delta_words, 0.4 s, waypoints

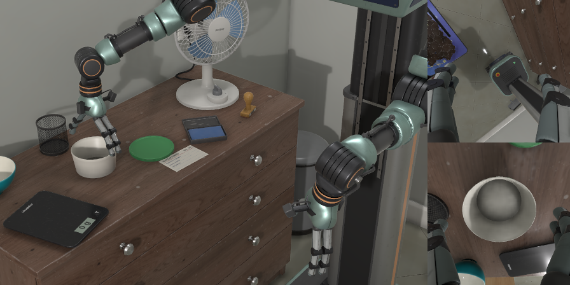R -343 1015 1691, -4 100 -5, 77 0 -64, 126, tips 0 -88 137, 12 87 138, -12 87 138. L 181 935 1158, -19 95 27, -25 -31 92, 126, tips 0 75 145, 12 -74 147, -12 -74 147. Camera 1099, 0 52 86, 100 1 0

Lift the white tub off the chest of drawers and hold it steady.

R down 24 near 1 tipaway 0 close 2t500518508i500480508m500480508 L right 0
